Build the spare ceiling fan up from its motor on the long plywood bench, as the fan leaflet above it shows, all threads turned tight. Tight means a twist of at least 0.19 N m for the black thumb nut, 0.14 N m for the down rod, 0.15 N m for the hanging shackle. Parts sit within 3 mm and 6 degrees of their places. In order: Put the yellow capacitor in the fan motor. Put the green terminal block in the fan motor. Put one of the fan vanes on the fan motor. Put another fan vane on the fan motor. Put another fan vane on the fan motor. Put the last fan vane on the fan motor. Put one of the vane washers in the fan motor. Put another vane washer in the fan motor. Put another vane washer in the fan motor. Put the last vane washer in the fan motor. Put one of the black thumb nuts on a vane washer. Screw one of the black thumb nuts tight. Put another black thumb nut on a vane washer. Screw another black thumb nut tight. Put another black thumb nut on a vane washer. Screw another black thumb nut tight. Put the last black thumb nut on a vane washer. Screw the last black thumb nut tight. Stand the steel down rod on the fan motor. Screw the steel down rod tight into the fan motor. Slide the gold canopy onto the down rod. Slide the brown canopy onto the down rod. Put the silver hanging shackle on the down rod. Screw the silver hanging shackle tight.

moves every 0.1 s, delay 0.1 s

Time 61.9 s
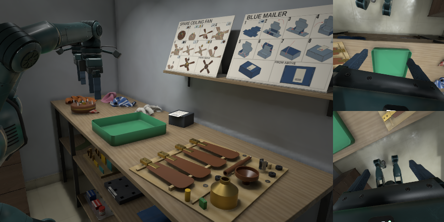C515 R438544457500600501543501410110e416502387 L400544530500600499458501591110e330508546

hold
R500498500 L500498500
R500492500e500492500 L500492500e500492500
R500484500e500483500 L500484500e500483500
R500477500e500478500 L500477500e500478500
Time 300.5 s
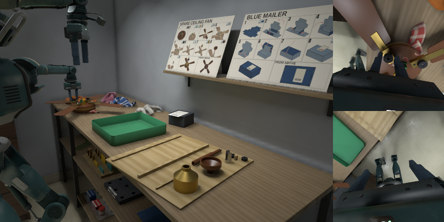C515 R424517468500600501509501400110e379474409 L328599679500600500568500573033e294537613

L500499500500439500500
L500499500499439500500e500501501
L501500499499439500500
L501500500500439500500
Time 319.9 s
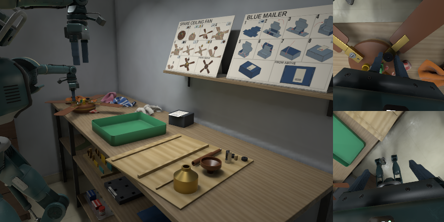C515 R424517468500600501509501400110e379474409 L328599679500600500444500583033e294536613

L500500500499439500500e500502500
L500500500500439500500
L500500500500439500500
L500500500500438500500
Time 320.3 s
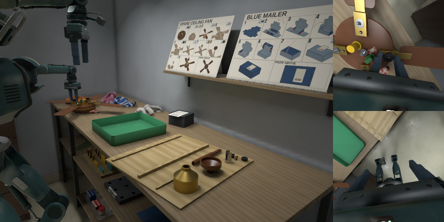C515 R424517468500600501509501400110e379474409 L328599679500600500400500508033e294536613

L500500500500438500500
L500500500500439499500
L500500500500439499500
L500500500499439500500e500501499
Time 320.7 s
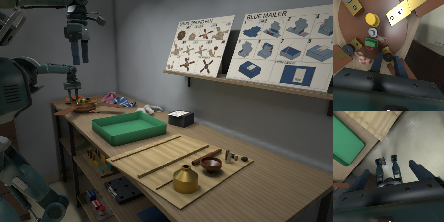C515 R424517468500600501509501400110e379474409 L328599679500600500424500435033e294535613

L500500500499439500500
L500500500500439500500
L500500500500438500500
L500500500500452500468
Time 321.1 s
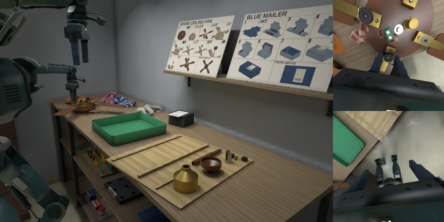C515 R424517468500600501509501400110e379474409 L328599679500600500504500400033e294535613

L500500500500476500500
hold
L500500500
L500500500500513500500
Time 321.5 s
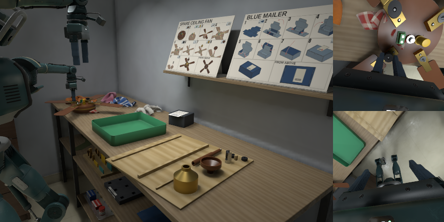C515 R424517468500600501509501400110e379474409 L328599679500600500546500411025e294534613

L500500500500535500500
L500500500500552500500
L500500500500558500500
L500500500501558500500e498506500
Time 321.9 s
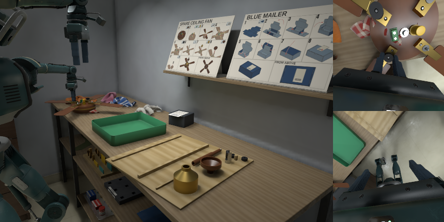C515 R424517468500600501509501400110e379474409 L328599679500600500504500400024e294534613

L500500500501558500500
L500500500500558500500
L500500500500559500500
L500500500500559500500
